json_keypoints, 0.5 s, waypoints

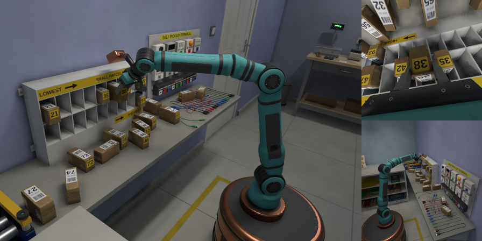R 872 129 280, 60 -23 -77, 36 93 0, 50. Base. Camera 387 1201 728, 15 -88 -46, -97 -21 9
{"arm": {"points": [800.3, 156.6, 372.0, 859.2, 96.2, 279.7, 884.4, 161.6, 279.6]}, "base": [0.0, 0.0, 0.000]}

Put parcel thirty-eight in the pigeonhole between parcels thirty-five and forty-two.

{"arm": {"points": [844.5, 139.4, 365.6, 904.6, 80.4, 273.9, 928.5, 142.2, 273.7]}, "base": [-0.1, -0.1, 0.000]}
